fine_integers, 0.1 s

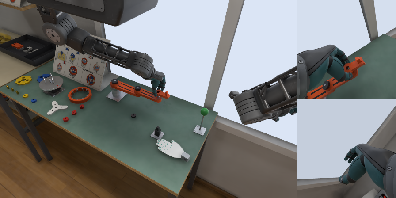R 253 -519 1102, 47 -32 -82, 68 -46 57, 55, tips 15 12 124, 24 82 125, 6 81 125, -10 41 66. L 286 -28 944, -1 -2 -100, -100 -4 1, 30, tips 16 -24 124, 24 -70 126, 6 -69 125, -10 -43 56. Base. Camera -370 -406 1555, 63 41 -66, 55 -84 0
25320,-51930,110188,22803,12084,3685,5451,1481,1193,12422,2402,8152,12519,627,8136,12536,-1013,4052,6604,28613,-2793,94355,22472,-21634,187,3004,1569,-2450,12437,2437,-6976,12556,647,-6932,12508,-1030,-4335,5582,0,0,0

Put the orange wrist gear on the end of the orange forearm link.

25304,-51950,110195,22801,12084,3680,5416,1528,1159,12430,2404,8135,12518,628,8125,12536,-1012,4052,6613,28529,-2850,93155,22459,-21641,191,1507,1785,-4237,12015,2286,-5961,12326,606,-6113,12192,-1029,-4343,5584,-1,15,0
